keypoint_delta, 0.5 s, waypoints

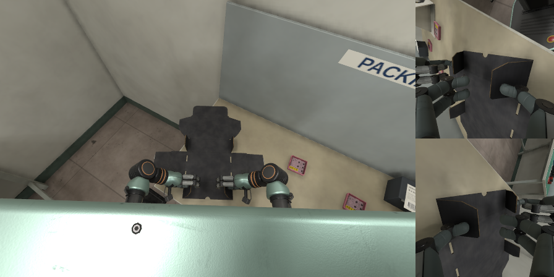R 65 760 172, -69 73 2, -73 -69 3, 47, tips 0 -34 131, 12 31 131, -12 31 131. L -64 760 177, 68 73 -3, -73 68 2, 47, tips 0 33 131, 12 -31 131, -12 -31 131. Base. Head 2 62. Camera 1628, 0 88 47, 100 0 0

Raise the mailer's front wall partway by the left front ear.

R529461504525511488521530491t500502498i500501500m500500500 L470461505468515491486523493t500500499i500499500m500500500 B500500500
